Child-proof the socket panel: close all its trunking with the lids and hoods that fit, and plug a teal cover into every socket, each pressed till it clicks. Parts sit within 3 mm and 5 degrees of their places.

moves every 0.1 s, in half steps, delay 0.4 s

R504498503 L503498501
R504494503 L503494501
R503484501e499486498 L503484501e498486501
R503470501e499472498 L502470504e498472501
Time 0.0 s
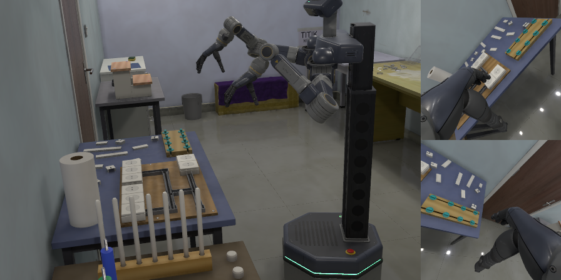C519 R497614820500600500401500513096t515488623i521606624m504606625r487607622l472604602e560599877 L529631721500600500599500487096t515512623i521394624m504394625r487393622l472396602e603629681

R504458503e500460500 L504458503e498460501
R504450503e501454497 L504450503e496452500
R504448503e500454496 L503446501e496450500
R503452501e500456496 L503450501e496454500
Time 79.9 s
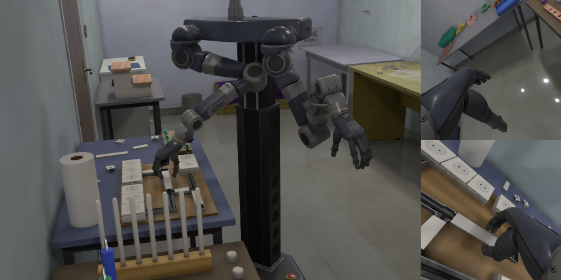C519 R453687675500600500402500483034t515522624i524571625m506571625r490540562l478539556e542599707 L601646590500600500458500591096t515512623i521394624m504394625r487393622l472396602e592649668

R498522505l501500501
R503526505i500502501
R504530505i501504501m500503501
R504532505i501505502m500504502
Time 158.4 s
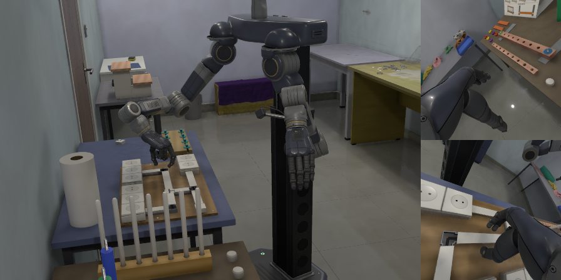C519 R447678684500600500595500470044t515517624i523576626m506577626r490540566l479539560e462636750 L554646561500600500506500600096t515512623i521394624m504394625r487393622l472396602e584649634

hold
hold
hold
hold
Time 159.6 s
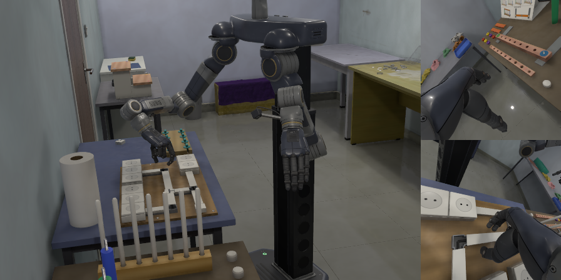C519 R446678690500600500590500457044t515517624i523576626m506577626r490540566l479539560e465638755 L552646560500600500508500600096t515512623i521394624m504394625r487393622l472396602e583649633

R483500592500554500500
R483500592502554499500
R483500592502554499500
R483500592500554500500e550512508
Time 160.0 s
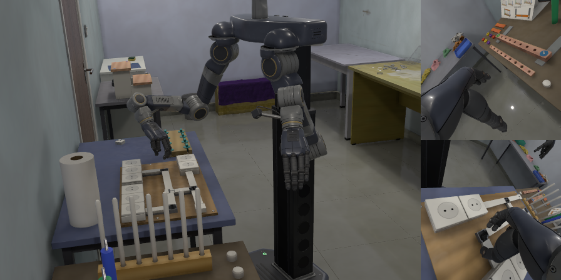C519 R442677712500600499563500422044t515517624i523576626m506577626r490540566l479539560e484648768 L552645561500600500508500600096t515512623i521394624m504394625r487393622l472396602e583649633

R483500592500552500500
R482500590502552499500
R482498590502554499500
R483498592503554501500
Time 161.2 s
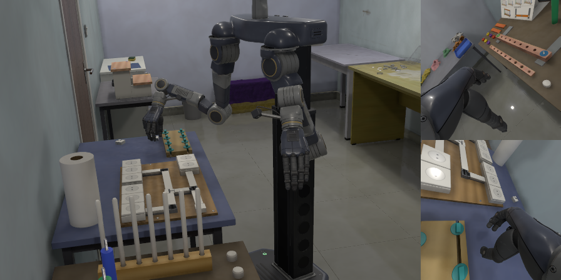C519 R430678772500600500447500415044t515517624i523576626m506577626r490540566l479539560e506653769 L552645561500600500508500600096t515512623i521394624m504394625r487393622l472396602e583649633

R483500592502554499500
R483500592503554501500
R482500590501552502500
R484508585500550500500
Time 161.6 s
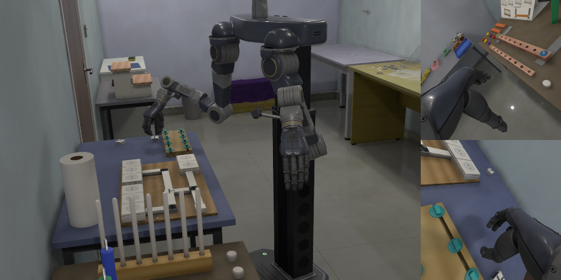C519 R427678793500600499418500443044t515517624i523576626m506577626r490540566l479539560e506653773 L552646561500600500508500600096t515512623i521394624m504394625r487393622l472396602e583649633

R486516575502544499500
R493524545503528501500
R498526519501512502500
R500518504
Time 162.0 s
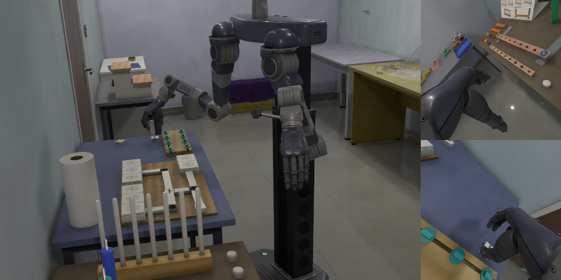C519 R423678812500600499402500480044t515517624i523576626m506577626r490540566l479539560e504651776 L552645561500600500508500600096t515512623i521394624m504394625r487393622l472396602e583649633

hold
hold
hold
hold
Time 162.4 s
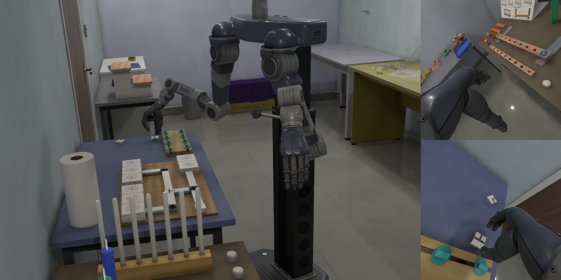C519 R422683819500600499400500494044t515517624i523576626m506577626r490540566l479539560e504651776 L552645561500600500508500600096t515512623i521394624m504394625r487393622l472396602e583649633

R502516499501500502500
R501532497502502504500
R501540497
R502540499499500503500
R502530499
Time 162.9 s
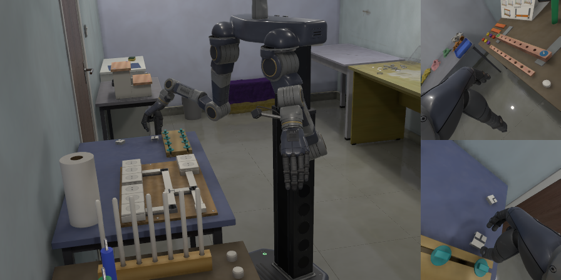C519 R421684819500600500400500493044t515517624i523576626m506577626r490540566l479539560e504651776 L552645561500600500508500600096t515512623i521394624m504394625r487393622l472396602e583649633

R503518501
R503510501
hold
Rt499497500
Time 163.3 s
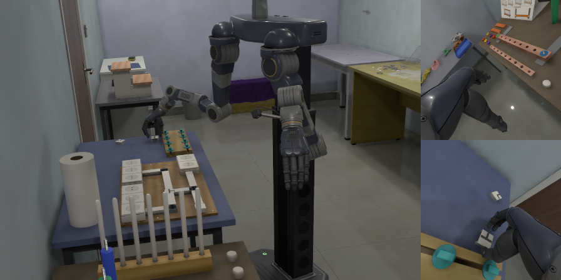C519 R421693818498600500400498494043t515519624i523576626m506577626r490540566l479539560e505652773 L552645561500600500508500600096t515512623i521394624m504394625r487393622l472396602e583649633

Rt499496500
Rt500502500i500495499m500495499
Rt500503500i500494499m500494499
Rt500504501i500494500
Rt500503500i500496500m500495500
Rt499500500i500501500m501500500
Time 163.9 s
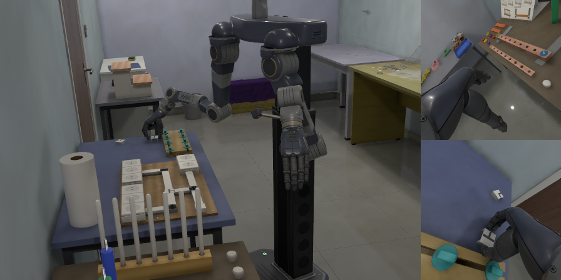C519 R421694818498600500400498494041t515520624i523576626m506577626r490540566l479539560e505652773 L552646561500600500508500600096t515512623i521394624m504394625r487393622l472396602e583649633

Rt500505499i500499500m500499500r500500498l500500499
Rm500499499r500500497l501500497
Rt501507499i500496499m500496499
Rr500500497
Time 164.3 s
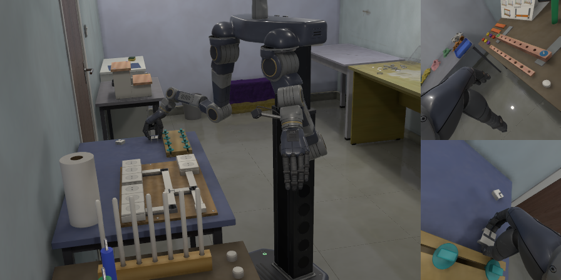C519 R421694818498600500400498494033t515522625i524570625m506571625r490540566l479539560e505652772 L552645561500600500508500600096t515512623i521394624m504394625r487393622l472396602e583649633

Rr500500497l500500498
Rl500500498
Rr500500497l500500498
hold
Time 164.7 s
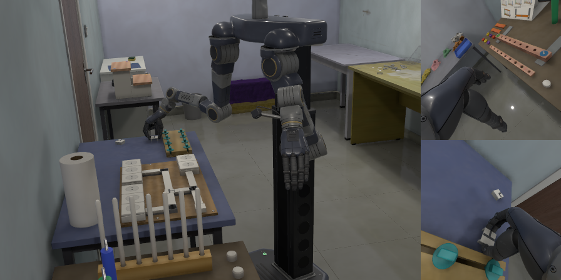C519 R421694818498600500400498494032t515523624i524571625m506571625r490540563l479539557e505652772 L552645561500600500508500600096t515512623i521394624m504394625r487393622l472396602e583649633

Rr500501498l500501498
Re490502489
R503488501
R502470499r499501499l500501499
R502448495
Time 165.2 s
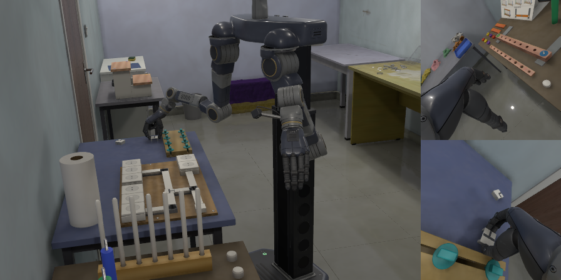C519 R421694818498600500400498494032t515523624i524570625m507571625r490540560l479539554e505652772 L552645561500600500508500600096t515512623i521394624m504394625r487393622l472396602e583649633

R505428478
R509430454
R515452423500498500500
R519476403
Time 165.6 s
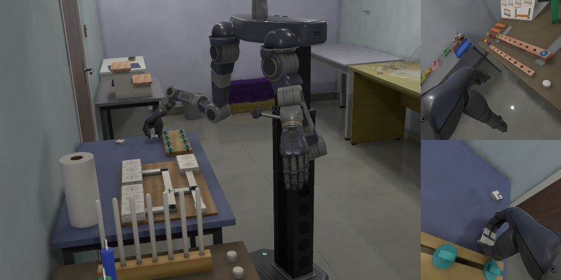C519 R421691818498600500400498494032t515523624i524570625m507571625r490541558l478540553e504653771 L552645561500600500508500600096t515512623i521394624m504394625r487393622l472396602e583649633

R517490395499498498500
R517498395499498498500
R518500397
R518500397500498500500
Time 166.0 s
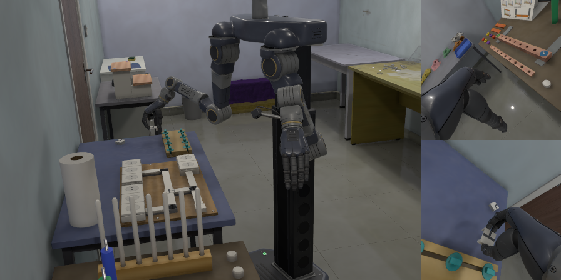C519 R423677805497600500400497493032t515523624i524570625m507571625r490542558l478541552e507655764 L552645561500600499508500600096t515512623i521394624m504394625r487393622l472396602e583649633

R518500397500496500500
R520500396
R521500398
R521500398497498499500
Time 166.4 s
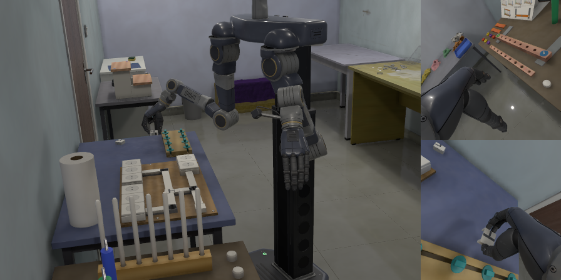C519 R427677782498600501400498493032t515523624i524570625m507571625r490542558l478541552e516657751 L552645561500600500508500600096t515512623i521394624m504394625r487393622l472396602e583649633

R523500399
R526500400499498498500e545488474
R528500399e543486478
R529500401500498500500
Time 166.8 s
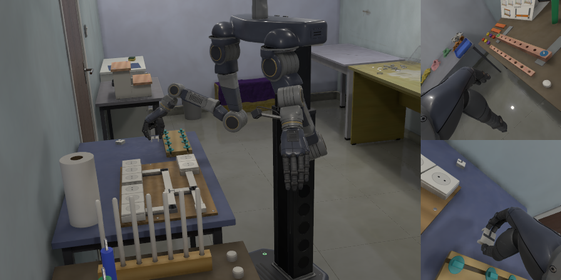C519 R431677759498600501400498491032t515523624i524570625m507571625r490542558l478541552e526655742 L552646560500600500508500600096t515512623i521394624m504394625r487393622l472396602e583649633

R533500401500496500500
R536500402
R538500403e524492500
R539500404499498498500t502507498m499497499e520494500
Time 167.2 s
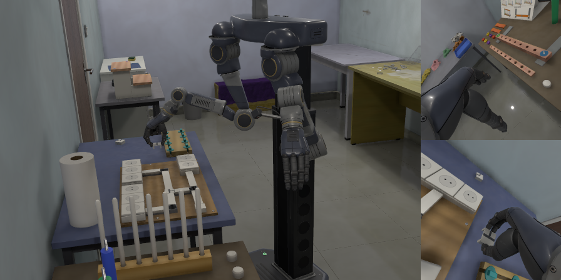C519 R436677736499600500401499490032t515523624i524570625m507571625r490542558l478541552e535652737 L552646560500600500508500600096t515512623i521394624m504394625r487393622l472396602e583649633

R542500405e512496501
R545500406498498501500e507498501
R550500408498496501500e505498497
R553500409e506496489
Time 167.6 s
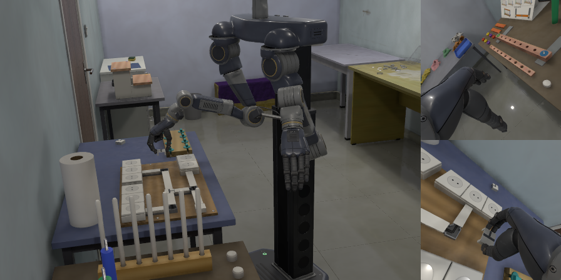C519 R443677716499600501401499488032t515523624i524570625m507571625r490542558l478541552e540651738 L552646560500600500508500600096t515512623i521394624m504394625r487393622l472396602e583649633

R553500411499498498500t499506499e509490476
R556500412
R556498412
R556498412500498500500
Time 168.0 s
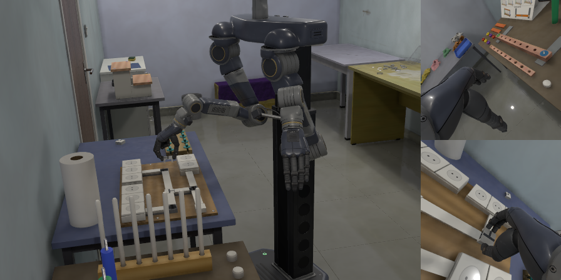C519 R452677695499600500401499486032t517524624i524571625m506570625r490542558l478541552e542650738 L552646560500600500508500600096t515512623i521394624m504394625r487393622l472396602e583650633

R556500412
R553506416497498499500
R550516422497496499500
R538526440
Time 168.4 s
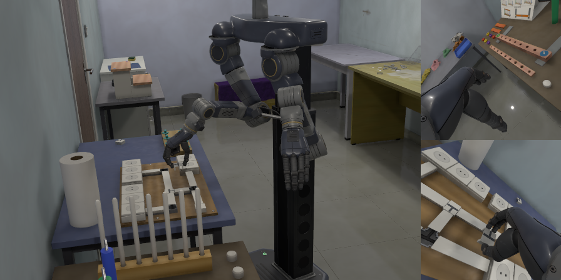C519 R465677672500600500401500485032t516523624i524571625m506571625r490542558l478541552e547645728 L552646560500600500508500600096t515512623i521394624m504394625r487393622l472396602e583649633

R520534471
R508528494500500500500
R502514504
hold
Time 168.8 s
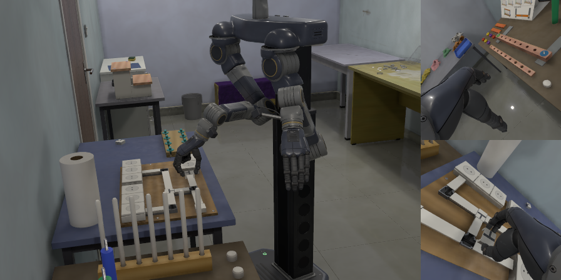C519 R475678656500600500401500484032t516523624i524571625m506571625r490542558l478541552e550641721 L552646560500600500508500600096t515512623i521394624m504394625r487393622l472396602e583649633

hold
R500502504500498500500
R500504504498496501500
R502510504
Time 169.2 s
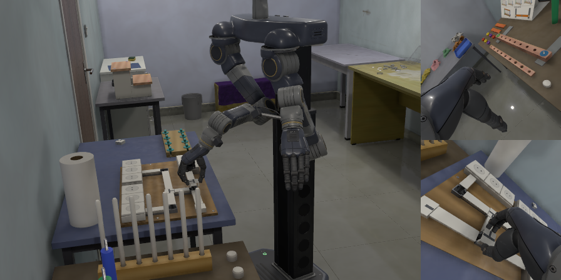C519 R478684651500600500401500483032t516523624i524571625m506571625r490542558l478541552e550641720 L552646561500600500508500600096t515512623i521394624m504394625r487393622l472396602e583649633

R502514504
R502514504
R501512502
R501510502
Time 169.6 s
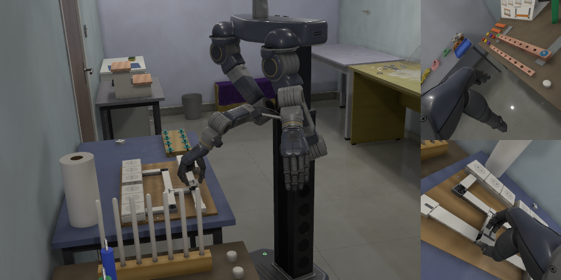C519 R478685652500600500402500482032t516523624i524571625m506571625r490542558l478541552e549641721 L552646560500600500508500600096t515512623i521394624m504394625r487393622l472396602e583649633

R500508504
R502504504
hold
hold
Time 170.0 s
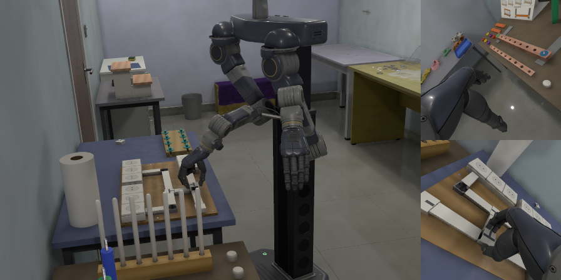C519 R478688652500600500402500481032t516523624i524571625m506571625r490542558l478541552e549642722 L552646560500600500508500600096t515512623i521394624m504394625r487393622l472396602e583649633

R501502502t500503500i500499500m500498500
R501504502t500499500i500499500m500499500
R501502502t500499500i500502500m500502500
Rt500498500i500504500m500504500
R501500502
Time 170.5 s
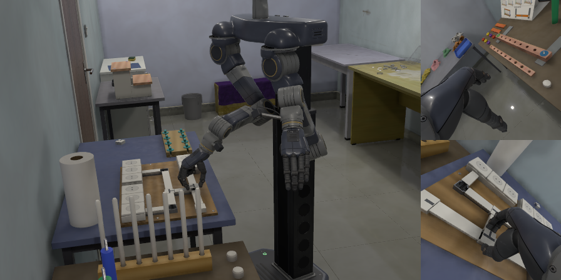C519 R478689652499600500402499482032t516523624i524571625m506570625r490542558l478541552e549642723 L552646560500600500508500600096t515512623i521394624m504394625r487393622l472396602e583649633

R501498502
R501494502
R501490502
Rt500499500r500500502l500499502
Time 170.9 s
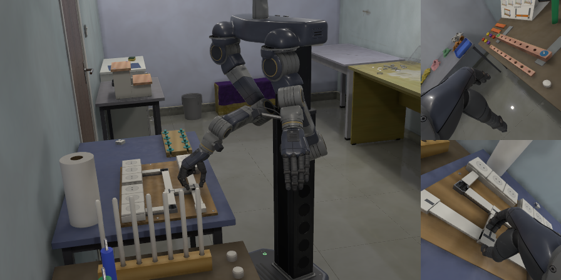C519 R478689652499600500402499482036t516521624i524571624m506572624r490542558l478541552e549642722 L552646560500600500508500600096t515512623i521394624m504394625r487393622l472396602e583649633

Rm500501500l500499504
R500498504t500498500r500499506
Rl500500503
Rr500499505
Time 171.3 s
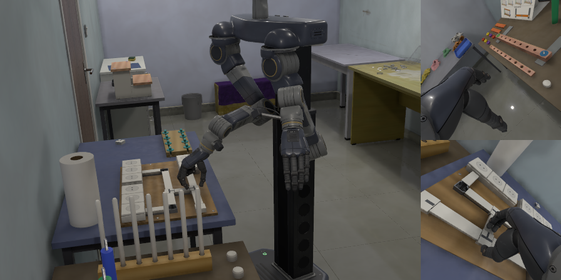C519 R478688652500600500402500482039t516520624i524574625m506574625r490542558l478541552e549642722 L552646560500600500508500600096t515512623i521394624m504394625r487393622l472396602e583649633

Rr500500502l501500502e490506502
Rr500500502e480514509
Re475518512
R513498505l500499501
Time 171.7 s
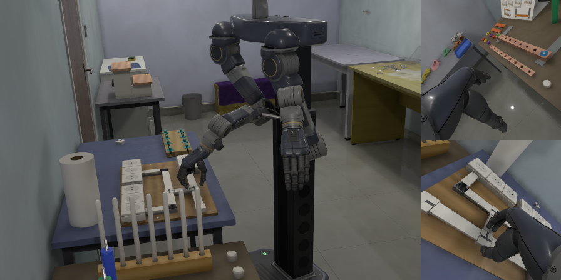C519 R478688652500600500402500482041t515519624i524574625m506575625r490540564l478540557e549642722 L552646560500600500508500600096t515512623i521394624m504394625r487393622l472396602e583649633

R528496509e500508520
R533498509e499508522
R528502509l501500501e494510520
R517510508e493508514
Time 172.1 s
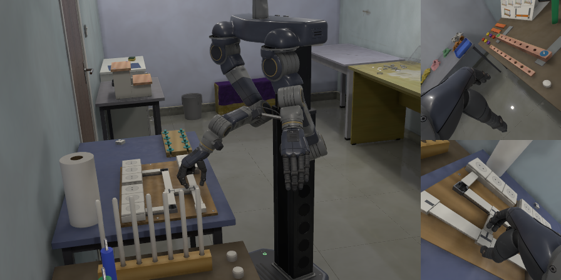C519 R478688652500600500402500482041t515519624i524574625m506575625r490540566l479540558e545645725 L552646560500600500508500600096t515512623i521394624m504394625r487393622l472396602e583649633

R506520504e494506507
R501524502e495504503
R502528504i500502501m501501501e495504503
R504532503i500503502m501502502e494502501
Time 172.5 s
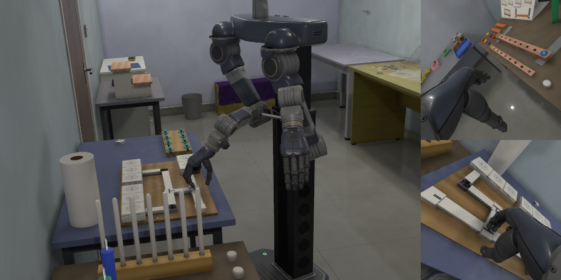C519 R484688653499600500402499482041t515519624i524574625m506575625r490540566l479539559e545647730 L552646560500600500508500600096t515512623i521394624m504394625r487393622l472396602e583649633

R504536503
Ri500504502m501503503
Ri501505502
Ri501506502m501504503
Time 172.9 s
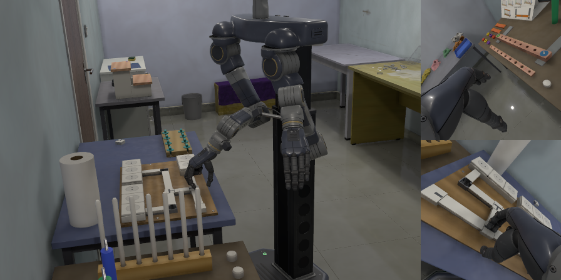C519 R484689653497600498402497482040t515519624i524573624m506573624r490540566l479539560e544648731 L552645561500600499508500600096t515512623i521394624m504394625r487393622l472396602e583649633

hold
Rt500499500i501508502m502506503
R501528502i501508502m502506503
R501516502i501509502m502507503
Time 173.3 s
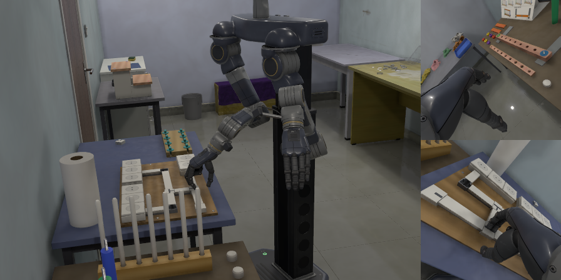C519 R484689653496600497402495482039t515518624i523572625m506573624r490540566l479539560e544648731 L553645561500600500508500600096t515512623i521394624m504394625r487393622l472396602e583649634

R499504503i501509502
R498492501m501506502
R496478502i500506500
R497460504i500498499m500501500
R487454524499502498500i499495499m499497499
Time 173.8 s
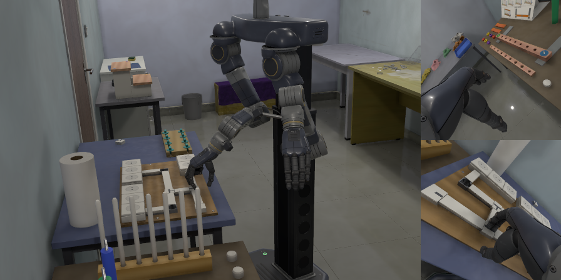C519 R485689653497600499402497482043t515518624i524575626m507576625r490540566l479539560e544648731 L553646561500600500508500600096t515512623i521394624m504394625r487393622l472396602e583649633

R468456550500504500500i500495499m499496498e491508513
R452470573500508500500e479518530
R444486583502510499500e473522541
R443496586502508499500m500499500
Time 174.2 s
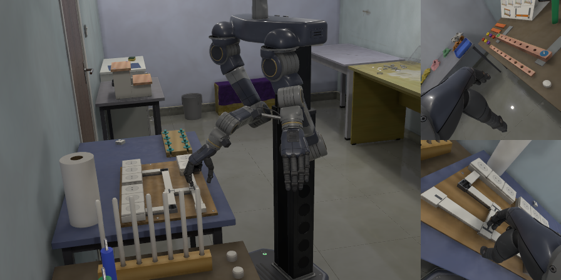C519 R484684653499600500402499482049t515518624i524581626m508581627r490540566l479539560e546646729 L552646560500600500508500600096t515512623i521394624m504394625r487393622l472396602e583649633

R444500588500508500500
R444500588500510500500
R441500587500510500500
R441500587500510500500
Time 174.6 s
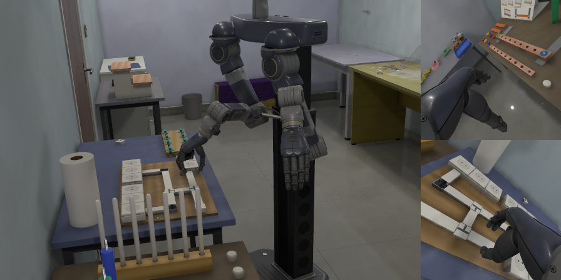C519 R475678667500600500401500487044t515517624i524576626m507577625r490540566l479539560e542650735 L552645560500600500508500600096t515512623i521394624m504394625r487393622l472396602e583649633

R441500587500510500500
R444500588500510500500
R442500589501510502500
R442500589503510501500e500500485
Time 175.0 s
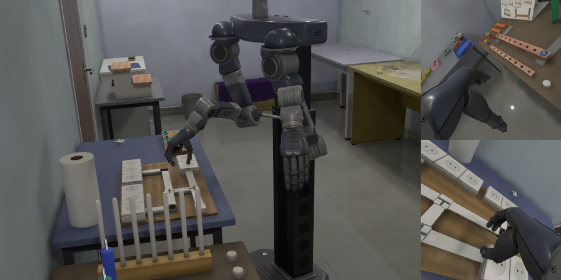C519 R461678688500600500400500494044t515517624i524576625m507576625r490540566l479539560e535653747 L552646561500600500508500600096t515512623i521394624m504394625r487393622l472396602e583649633

R442500589500510500500
R442500589500512500500
R441498587501510502500
R441500587501510502500
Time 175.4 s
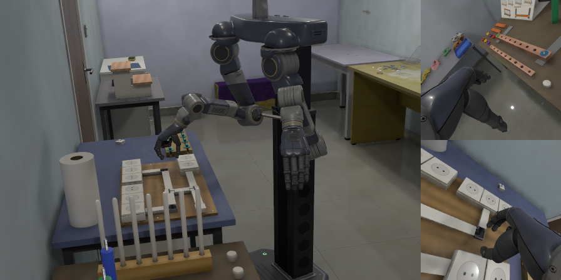C519 R450678705500600499400500501044t515517624i524576625m507576625r490540566l479539560e538652746 L552646560500600500508500600096t515512623i521394624m504394625r487393622l472396602e583649633

R442500589500510500500
R444500588500510500500
R443500586500510500500
R443500586500510500500
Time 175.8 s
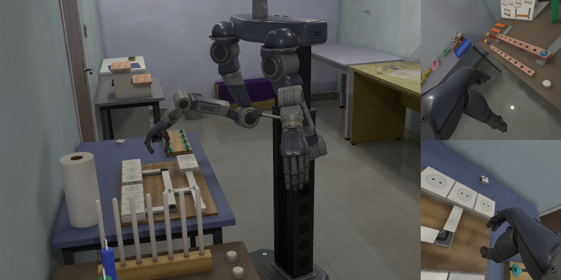C519 R435678726500600500400500509044t515517624i524576625m507576625r490540566l479539560e531655745 L552646560500600500508500600096t515512623i521394624m504394625r487393622l472396602e583649633

R443498586501510502500
R444498588501510502500
R444498588500510500500
R443500586500510500500e445492548
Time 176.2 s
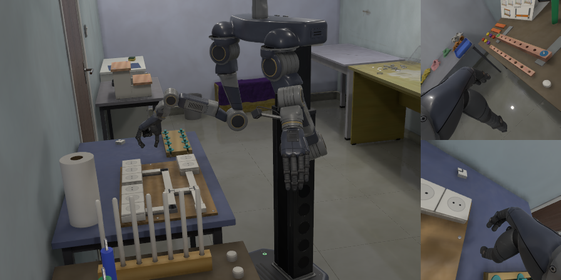C519 R424678743500600500401500516044t515517624i524576625m507576625r490540566l479539560e522656749 L552646560500600500508500600096t515512623i521394624m504394625r487393622l472396602e583649633

R443500586501510502500
R444500588501510502500
R443498586499510503500
R442498584500510500500
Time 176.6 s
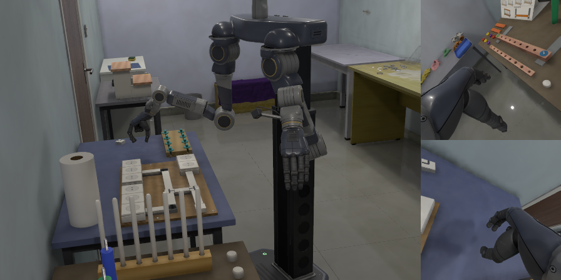C519 R410678764501600500403501524044t515517624i524576625m507576625r490540566l479539560e506655759 L552646561500600500508500600096t515512623i521394624m504394625r487393622l472396602e583649633

R442498584500510500500
R445498585501510502500
R445498585501510502500
R447504580501508502500e451460541
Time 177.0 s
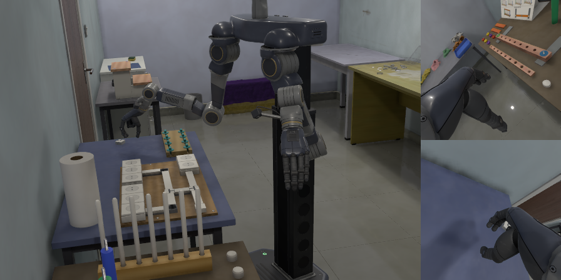C519 R397678783500600500405500531044t515517624i524576625m507576625r490540566l479539560e494651769 L552645561500600500508500600096t515512623i521394624m504394625r487393622l472396602e583649633

R451512574501508502500
R467522553
R485528525501502502500
R498524505
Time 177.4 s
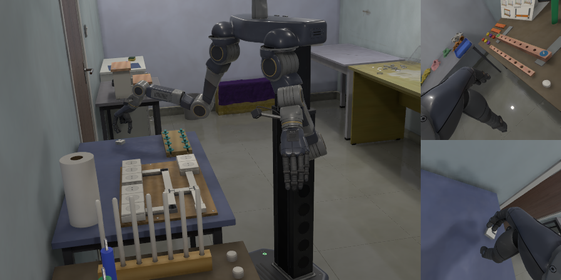C519 R385678802500600499408501538044t515517624i524576625m507576625r490540566l479539560e482643778 L552645561500600500508500600096t515512623i521394624m504394625r487393622l472396602e583649633

hold
hold
hold
hold
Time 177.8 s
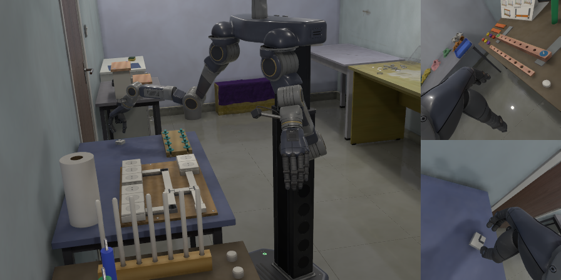C519 R379683812500600499409501541044t515517624i524576625m507576625r490540566l479539560e477639781 L552645561500600500508500600096t515512623i521394624m504394625r487393622l472396602e583649633

hold
hold
R502498499
hold
R502498499
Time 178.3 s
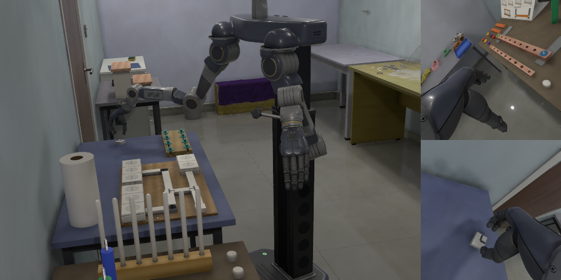C519 R379684811500600500409500541044t515517624i524576625m507576625r490540566l479539560e478639781 L552645561500600500508500600096t515512623i521394624m504394625r487393622l472396602e583649633

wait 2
R504514498501500502500
R504532498502502504500
R504540500
R503538501501500502500
R503530501
R503518501501500502500
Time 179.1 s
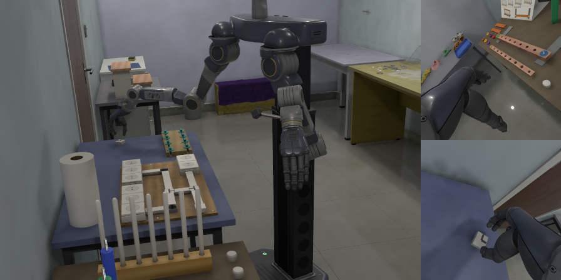C519 R379687811499600500409499541044t515517624i524576625m507576625r490540566l479539560e479640780 L552645561500600500508500600096t515512623i521394624m504394625r487393622l472396602e583649633

hold
hold
R500498500
hold
